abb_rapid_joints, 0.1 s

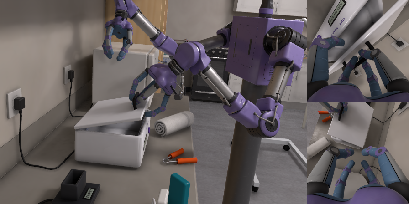R joints 66 -15 63 82 -145 126, 746 28 344, 15 52 -84, 76 -61 -24, 39, tips 0 -29 179, 29 0 178, 0 29 178, -29 0 178. L joints 22 24 114 69 -108 -58, 681 305 212, 66 -20 -72, 29 96 0, 10, tips 0 16 180, 66 0 179, 0 -13 177, -19 1 180. Camera 871 1412 546, -21 -93 -29, -98 20 8
T_ROB_R: MoveAbsJ [66.1,-14.8,63.1,81.8,-145.1,125.7], vmax, fine, tool0;
T_ROB_R: g_MoveTo 38.8;
T_ROB_R: Set_thumb [0.0,-29.5,179.0];
T_ROB_R: Set_index [29.0,0.0,178.4];
T_ROB_R: Set_middle [0.0,29.0,178.4];
T_ROB_R: Set_ring [-29.0,0.0,178.4];
T_ROB_L: MoveAbsJ [22.0,24.3,113.6,68.7,-108.5,-58.0], vmax, fine, tool0;
T_ROB_L: g_MoveTo 9.8;
T_ROB_L: Set_thumb [0.0,16.5,180.4];
T_ROB_L: Set_index [66.0,0.0,179.1];
T_ROB_L: Set_middle [-0.2,-12.9,177.0];
T_ROB_L: Set_ring [-18.7,0.8,179.9];

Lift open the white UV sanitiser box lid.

T_ROB_R: g_MoveTo 39.2;
T_ROB_R: Set_thumb [0.0,-30.1,178.3];
T_ROB_R: Set_index [29.3,0.0,178.6];
T_ROB_R: Set_middle [0.0,29.3,178.6];
T_ROB_R: Set_ring [-29.3,0.0,178.6];
T_ROB_L: MoveAbsJ [21.7,24.4,113.9,68.5,-108.1,-57.9], vmax, fine, tool0;
T_ROB_L: g_MoveTo 10.6;
T_ROB_L: Set_thumb [0.0,13.6,177.6];
T_ROB_L: Set_index [65.3,-0.1,179.1];
T_ROB_L: Set_middle [0.7,-15.0,179.0];
T_ROB_L: Set_ring [-15.8,-0.3,178.0];
